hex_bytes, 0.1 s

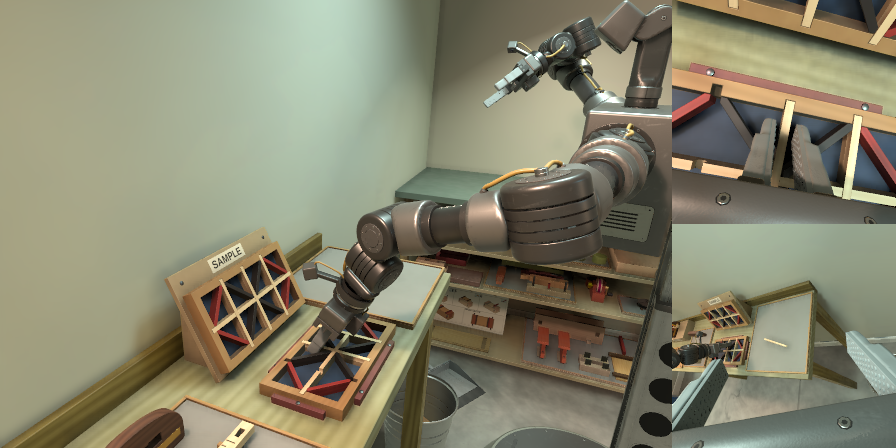R 431 58 1301, -80 58 -19, 9 42 90, 110. L -22 484 738, -44 87 20, 41 0 91, 17. Camera 509, 1 32 95, 100 -2 0

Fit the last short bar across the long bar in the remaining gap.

8008008008008008000008157FF7D8800800800D92
